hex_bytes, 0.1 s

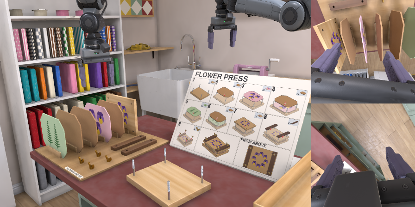R 291 87 1292, -1 99 16, 97 -3 24, 94. L -220 181 1021, -2 100 6, -91 1 -42, 92. Base. Camera 1286, -1 26 97, 100 4 0

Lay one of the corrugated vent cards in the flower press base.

8008008008008008000007EB89988C7DF7AF72B663800800800
